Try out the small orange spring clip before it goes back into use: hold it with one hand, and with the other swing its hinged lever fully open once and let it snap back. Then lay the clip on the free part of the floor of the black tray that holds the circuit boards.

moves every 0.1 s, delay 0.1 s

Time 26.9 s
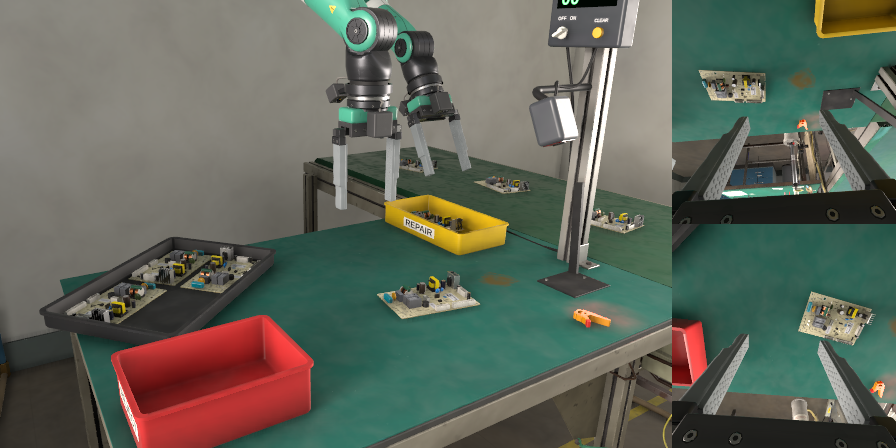C519 R515561458500600500586500551080e480456482 L557560508524588459586500551080e517471577

hold
B500501498
B501502493
B503504486
B505507478
B506509471
B507511464
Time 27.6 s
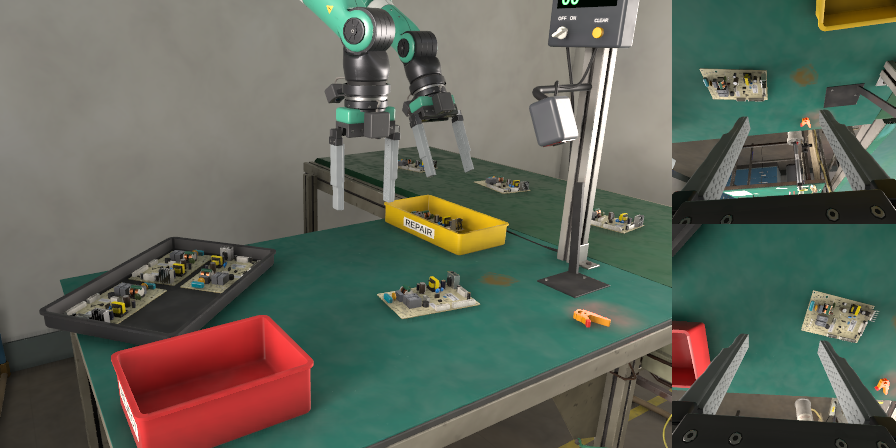C519 R514561456500600500588500547080e480457483 L558560505523588458588500547080e520471576

B509513457
B510515451
B511517446
B513518440
B514519435
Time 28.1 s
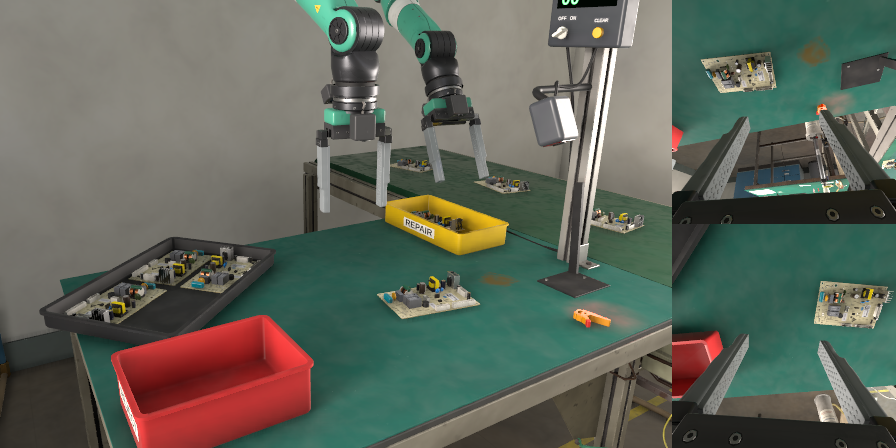C519 R509561451500600500595500532080e480457483 L561560492515588454595500532080e535471568

B515521431
B516522427
B517523423
B517524420
B517524418
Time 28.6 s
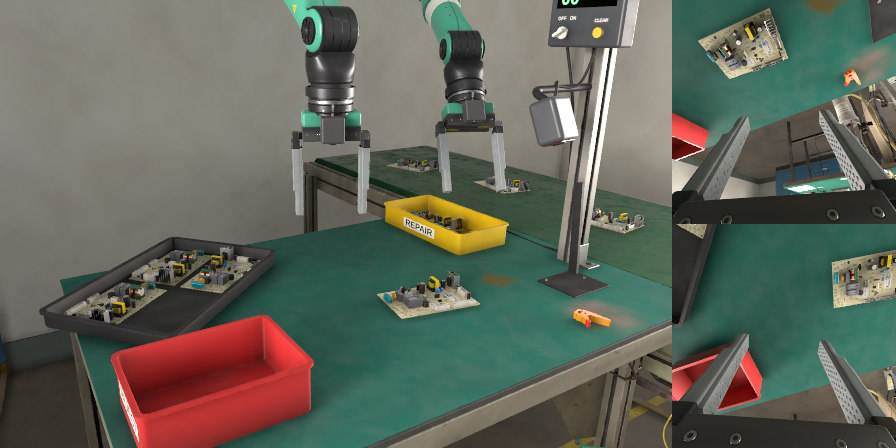C519 R500561445500600500600500506080e480457483 L561560471503588452600500506080e556471551

B518525417
B519525416
B519525416
B518525416
B518525417
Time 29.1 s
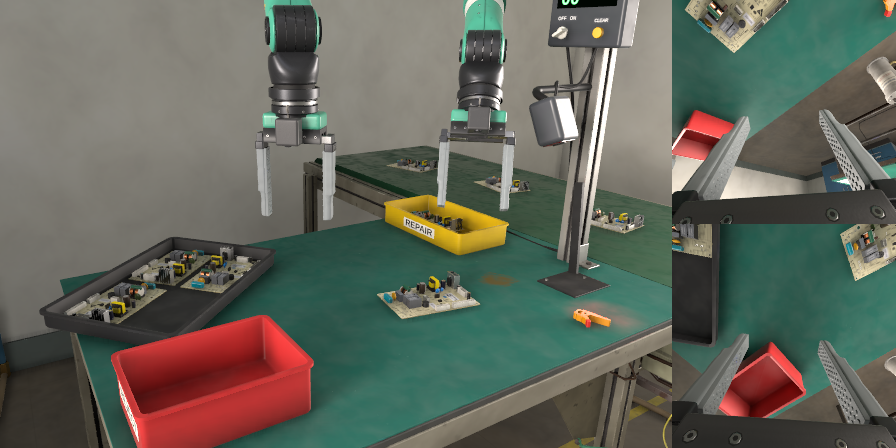C519 R488561441500600500597500475080e480457484 L553560447488588453597500475080e573471525

B518524418
B517523420
B516522424
B515522427
B515521431
